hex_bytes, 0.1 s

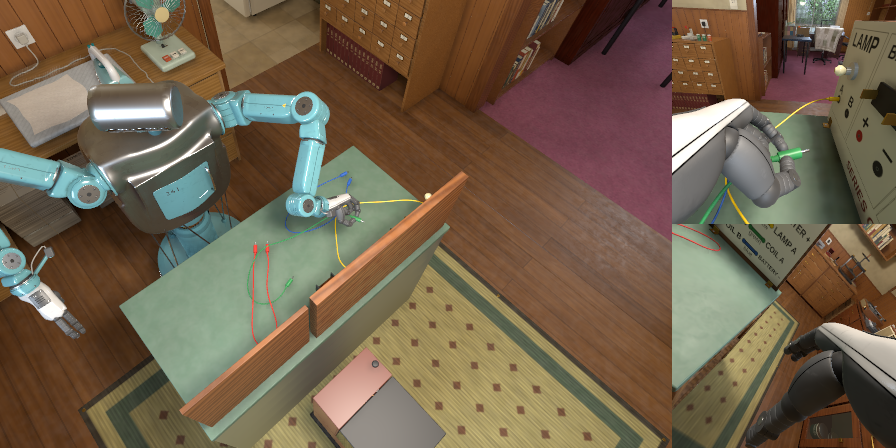R -684 1140 368, 0 100 0, 68 0 -74, 96, tips 15 -12 123, 21 106 124, 4 106 125. L 117 1138 701, 62 73 -28, -42 1 -91, 1, tips 17 -34 106, 19 -56 108, 6 -44 63. Base. Camera 1294, 4 86 51, 100 -4 0

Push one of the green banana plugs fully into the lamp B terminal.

800800800800800800000800800800800800800800800800800800800800800800FEA80080080080080080080080080080591F7FD
